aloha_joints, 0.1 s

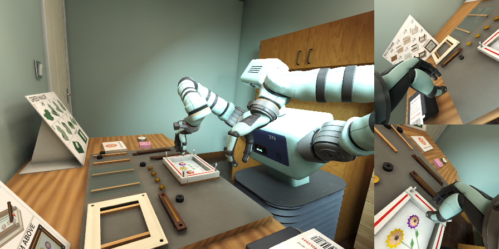R joints 138 47 -101 105 -122 138 -64, 497 -120 889, 0 0 -100, 0 -100 0, 30, tips 12 18 104, 18 61 106, 3 60 105. L joints 151 88 -100 133 -119 93 -128, 485 194 972, 0 0 -100, -100 -7 0, 27, tips 12 -20 104, 18 -59 106, 3 -59 105. Torso joints 86. Base. Camera 783 514 1131, -43 -88 -19, -90 43 5
[2.638, 1.533, -1.750, 2.317, -2.084, 1.624, -2.240, 0.33, 0.012, -0.020, 0.104, 0.018, -0.059, 0.106, 0.003, -0.059, 0.105, 2.411, 0.815, -1.762, 1.834, -2.135, 2.402, -1.117, 0.37, 0.012, 0.018, 0.104, 0.018, 0.061, 0.106, 0.003, 0.060, 0.105, 0.086, 0.000, 0.000, 0.000]

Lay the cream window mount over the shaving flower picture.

[2.626, 1.580, -1.743, 2.308, -2.051, 1.574, -2.334, 0.33, 0.012, -0.020, 0.104, 0.018, -0.059, 0.106, 0.003, -0.058, 0.105, 2.409, 0.818, -1.760, 1.835, -2.136, 2.397, -1.117, 0.37, 0.013, 0.018, 0.105, 0.018, 0.061, 0.106, 0.003, 0.061, 0.105, 0.086, 0.000, 0.000, 0.000]
